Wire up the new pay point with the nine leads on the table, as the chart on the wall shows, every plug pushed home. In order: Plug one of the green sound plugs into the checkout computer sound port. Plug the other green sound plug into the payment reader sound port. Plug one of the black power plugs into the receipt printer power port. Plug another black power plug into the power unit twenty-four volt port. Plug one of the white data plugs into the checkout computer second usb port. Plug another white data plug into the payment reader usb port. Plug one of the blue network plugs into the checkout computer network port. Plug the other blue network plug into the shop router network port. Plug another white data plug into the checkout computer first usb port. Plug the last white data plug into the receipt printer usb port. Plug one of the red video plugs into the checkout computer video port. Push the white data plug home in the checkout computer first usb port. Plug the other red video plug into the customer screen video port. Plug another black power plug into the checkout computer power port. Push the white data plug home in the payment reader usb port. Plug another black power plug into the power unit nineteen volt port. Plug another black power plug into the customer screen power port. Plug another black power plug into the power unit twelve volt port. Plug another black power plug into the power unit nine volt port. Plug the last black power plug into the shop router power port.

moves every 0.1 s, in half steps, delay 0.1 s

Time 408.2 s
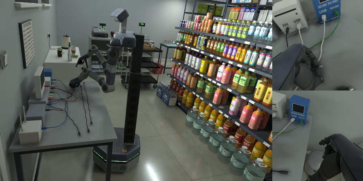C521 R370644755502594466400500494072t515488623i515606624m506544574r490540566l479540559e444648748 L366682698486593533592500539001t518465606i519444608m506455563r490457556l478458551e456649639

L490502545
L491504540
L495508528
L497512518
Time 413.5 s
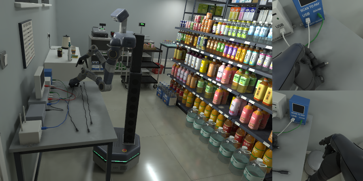C521 R370644755502594466400500494072t515488623i515606624m506544574r490540566l479540559e444648748 L364685705491593535597500525000t519465605i519445607m507456569r490460561l479460555e451649639

L503452500500500500500t501483491i503517490m500500497r500500497l500499498
L503442500t501487494i503513493m500500497l500499498
L501450498t500492496i501509496m500500497r500499497l500499498
L501476498t501491496i502510495m500500497l500499498
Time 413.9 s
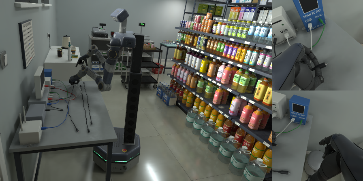C521 R370644755502594466400500494072t515488623i515606624m506544574r490540566l479540559e444648749 L364674705491593535597500525000t518465606i519445608m507456565r491460558l479459553e448648640

Lm500499498
Lr499499499
hold
hold
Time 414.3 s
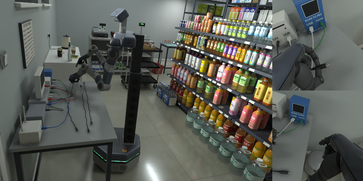C521 R370644755502594466400500494072t515488623i515606624m506544574r490540566l479540559e444648748 L364673705491593535597500525000t517466607i522445608m507455563r490459556l478458551e448648640

Lr500498499
L502496497
L504470481500488500500
L505436459501474498500
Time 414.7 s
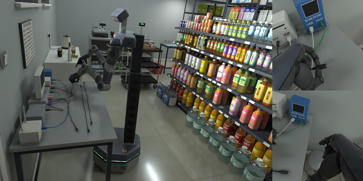C521 R370644755502594466400500494072t515488623i515606624m506544574r490540566l479540559e444648748 L364672704491593535597500526000t517466607i522445608m507455563r490457556l478458551e448648640

L507418449502466497500t502489494
L508416444502466497500t502487493i499512493
L509422440502466497500t503485491i500514491
L508430434501464498500t503483490i501515490
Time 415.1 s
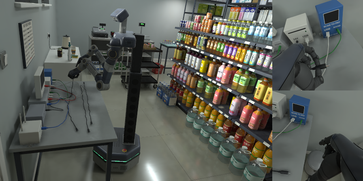C521 R370644755502594466400500494072t515488623i515606624m506544574r490540566l479540559e444648748 L365655693484593534587497549000t517466607i522445608m507455563r490457556l478458551e444647641

L508452424501464498500t503481488i501517488
L509474413502466497500t503479487i504518487
L510490404502466497500t503480488
L511496402501466498500t502482489i503516489
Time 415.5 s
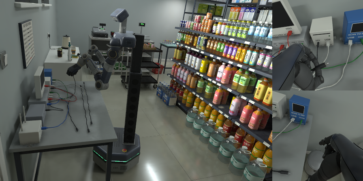C521 R370644755502594466400500494072t515488623i515606624m506544574r490540566l479540559e444648748 L366646676477592530571495570000t518465606i519445608m507455563r490457556l478458551e445647640

L512500401501464498500
L511500399502464497500t502484491i503515490
L510498401501466496500t501488494i502511493m500499499l500500499
L510500401500466497500t501491495i501509495
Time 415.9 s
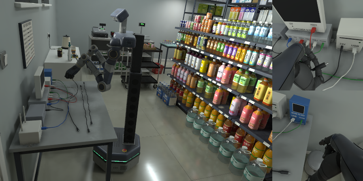C521 R370644755502594466400500494072t515488623i515606624m506544574r490540566l479540559e444648748 L368646654471592525550492586000t518465606i519445608m507455563r490457556l478458551e450648638

L510500401501464498500e502502487
L511498402501464498500
L511498402502466497500m500500501l500500501
L510502404502466497500
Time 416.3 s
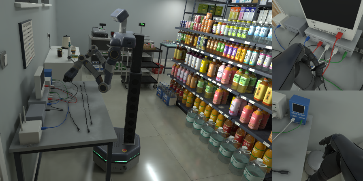C521 R370644755502594466400500494072t515488623i515606624m506544574r490540566l479540559e444648749 L369646632467593518526490596001t519465606i519445608m507454562r490457555l478458550e450649636

L508514410501466498500t500490495
L508530417501466498500
L507550426501466498500
L508566434501464498500
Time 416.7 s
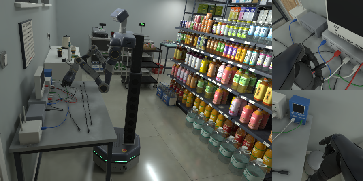C521 R370644755502594466400500494072t515488623i515606624m506544574r490540566l479540559e444648749 L371651612465593511500488599001t518465606i519445608m507454563r490457555l478458551e451649635

L506574440501464498500t500489494i502511493
L501574447501466498500t501486493i503513492
L495570459501466498500t501484492i502515490
L487564473501466498500t502482490i502516488
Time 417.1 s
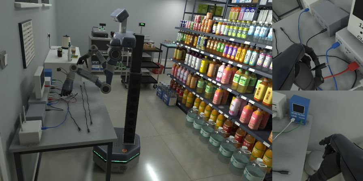C521 R370644755502594466400500494072t515488623i515606624m506544574r490540566l479540559e444648749 L371667599465594503474487596001t518465606i520445608m507454563r490457556l478458551e452649635

L489540487501478498500t502481489i503518487
L497514498t503480488i504519486
L502500501500498500500t502481489i504518487
Lt502486492i503514490m500500499l501500499
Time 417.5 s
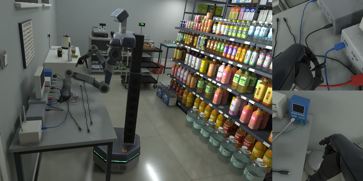C521 R370644755502594466400500494072t515488623i515606624m506544574r490540566l479540559e444648749 L369675597466594499461487591000t518465606i519445608m507454563r490457556l478458551e449648635

Lt501490495i502510493
Lt501491496i502510494
hold
Lm500500501l500500501
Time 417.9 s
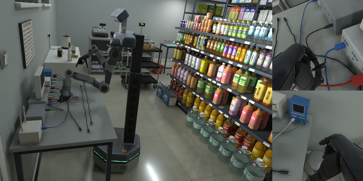C521 R370644755502594466400500494072t515488623i515606624m506544574r490540566l479540559e444648749 L369675597466594499461487591000t518465606i519445608m507454562r490457555l478458550e449648635

hold
hold
L476502495500504500500
L453504491501508498500
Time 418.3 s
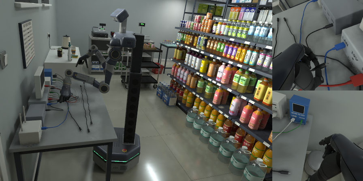C521 R370644755502594466400500494072t515488623i515606624m506544574r490540566l479540559e444648749 L368675597466594499461487591001t518465607i519445608m507454563r490457556l478458551e448648635

L448504490502510497500
L455504490501508498500t501488494i502512493
L465502490t501486492i502514491
L479500492t501490495i502510494
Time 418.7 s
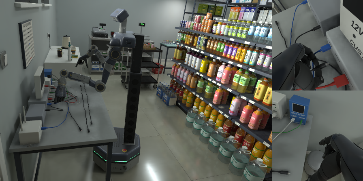C521 R370644755502594466400500494072t515488623i515606624m506544574r490540566l479540559e444648749 L357676595467595502466486593000t518465607i519445608m507454563r490457556l478458551e439645632

L490498497
hold
L500498500
hold
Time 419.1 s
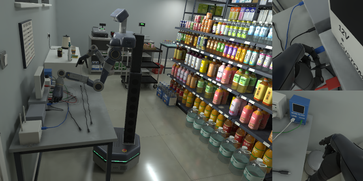C521 R370644755502594466400500494072t515488623i515606624m506544574r490540566l479540559e444648749 L355676594467594502466486593001t518465607i522445609m507454563r490457556l478458551e438644632

hold
hold
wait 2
L502500497500498500500
L504502495500494500500
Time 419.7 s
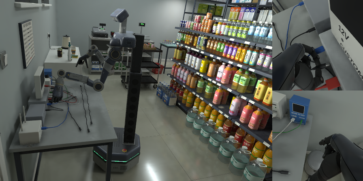C521 R370644755502594466400500494072t515488623i515606624m506544574r490540566l479540559e444648749 L355676594467594502466486593001t517465607i522445609m507454563r490457556l478458551e438644632

L504502495500492500500
L502502497499492502500
L501502496499494502500t502488494i499511494
L498500496t502486492i499512492
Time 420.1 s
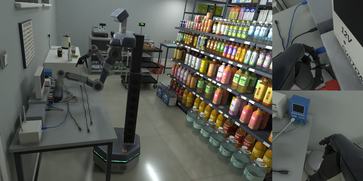C521 R370644755502594466400500494072t515488623i515606624m506544574r490540566l479540559e444648749 L355676593466594499461487591001t517465607i521445609m507454563r490457556l478458551e437644632

L497498498t502487493
L496498499t501490495i502511494
L496498499
L496498499
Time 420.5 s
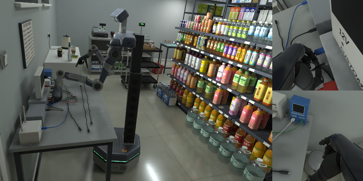C521 R370644755502594466400500494072t515488623i515606624m506544574r490540566l479540559e444648749 L354677593467594499460487591001t518465607i521445609m507454563r490457556l478458551e436644632

L490496497t501487493i500512492
L485496497t502485491i500514490
L488496499t502483490i501516489
Lt504481489i504517488
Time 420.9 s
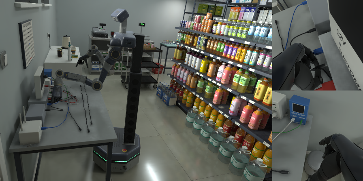C521 R370644755502594466400500494072t515488623i515606624m506544574r490540566l479540559e444648749 L353676593467594499460487591000t516465607i519445609m507454563r490457556l478458551e435643632

Lt504480488i504519486
L497498498t505479487i505520485
Lt505476484i505522482
L494496498t506471478i507526476
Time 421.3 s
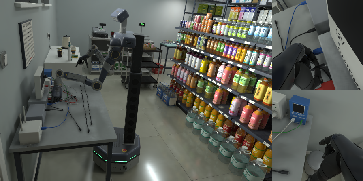C521 R370644755502594466400500494072t515488623i515606624m506544574r490540566l479540559e444648749 L353676593467594499460487591000t516465607i519445609m507454563r490457556l478458551e435643632

L490496497i507527475
L488496496t506471478
L486494495
L485494494
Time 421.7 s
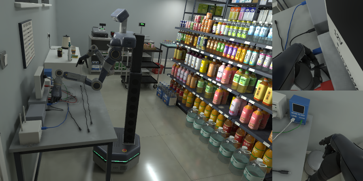C521 R371644755502594466400499494072t515488623i515606624m506544574r490540566l479540559e444648749 L352676593467594499460487591000t515464606i519445609m507454563r490457556l478458551e433642632

L482496494
L480496493
L479496492
L477496491
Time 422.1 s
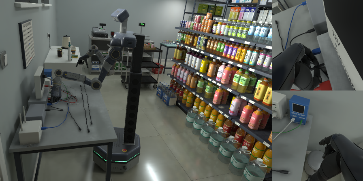C521 R371644756501594466400499494072t515488623i515606624m506544574r490540566l479540559e444648749 L352676593467595498459487590000t514463606i518444609m507454563r490457556l478458551e432642631

L477498491
L479498492
hold
hold
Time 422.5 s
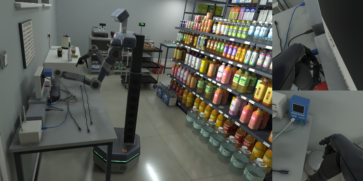C521 R371644756501594466400499494072t515488623i515606624m506544574r490540566l479540559e444648749 L350676592467595498459488590000t512463606i518444609m507454563r490457556l478458551e431641631

L495498496
L502498497
L506500499
L507500500
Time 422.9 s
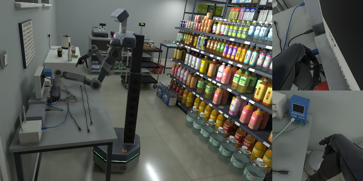C521 R370644755502594466400500494072t515488623i515606624m506544574r490540566l479540559e444648749 L351676592467594498460487591000t513463606i519444609m507454563r490457556l478458551e433642632

hold
Lt508473479i507527477
Lt507477483i506524481m500500499l500500499
Lt507475482i506525480
L503498500t507472477i507528475l501500500
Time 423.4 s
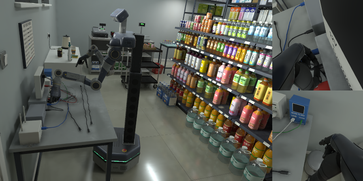C521 R370644755502594466400500494072t515488623i515606624m506544574r490540566l479540559e444648749 L351676592467594499461487591000t515464606i519445609m507454562r490457555l478458550e433642632

L497498498
L494498495t505477484i505523483m500500501
L494498495t502492496i502509496m500500501l499500500
L494498495t501501500i500499500m500500499
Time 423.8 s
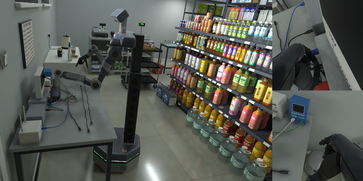C521 R370644755502594466400500494072t515488623i515606624m506544574r490540566l479540559e444648749 L351676592467594499460487591000t514463606i519445609m507454562r490457555l478458550e432642631

Lt501502500i500498500m500500499
Lt501503500i499497500
Lt501504500i499496500
Lt502508500i499491499m500501505r500502504l501500501
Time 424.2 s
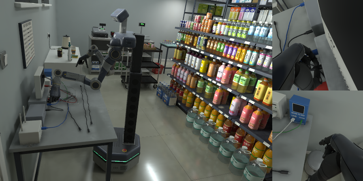C521 R370644755502594466400500494072t515488623i515606624m506544574r490540566l479540559e444648749 L350675592467594499460487591003t514466606i519443609m507454561r490457555l477458550e432642631

Lt503507500i499490499m500502507l501501503
Lt503505500i499490499m500501506r500502507l501502505
Lt503502501m499500506r500500504l501502506
L504500495t502501500i499493501m499500506r500500502l501501504
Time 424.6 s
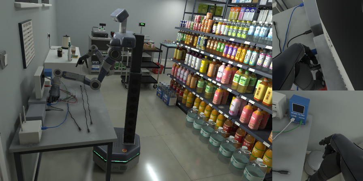C521 R370644756502594466400500494072t515488623i515606624m506544574r490540566l479540559e444648749 L349675593466594499461487591011t517474606i518437606m507456568r490459561l478460554e432641631

L512488497t501500500i499493502r500500502l500500503e503500492
L520472500t500497500i499494503m500500502l500500502
L534466505t499496500m500500501r500500502
L541468512i500502501r500500502
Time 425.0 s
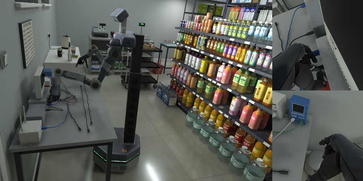C521 R370644755502594466400500494072t515488623i515606624m506544574r490540566l479540559e444648748 L352671593466594499460487591014t519472606i517431608m506456573r490459564l478460558e434643631

L529482511i501505500l501500501
L511494505
Li500503499r500501501
hold
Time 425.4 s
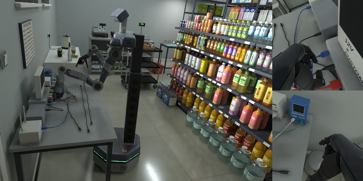C521 R370644755502594466400500494072t515488623i515606624m506544574r490540566l479540559e444648748 L357668594466594499461487591009t518470606i518435608m506456574r490459565l479460559e436644631

hold
Li500501500
L510492503500502500500
L526480509500506500500
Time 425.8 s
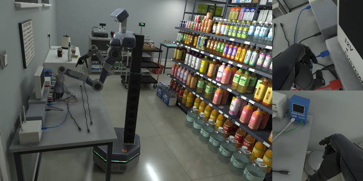C521 R370644755502594466400500494072t515488623i515606624m506544574r490540566l479540559e444648749 L357668594467594499461487591008t518470606i518436608m506456574r490460566l479460559e437644632

L532474513500512500500
L525474513499522502500
L515476511499530502500
L510476510499534502500
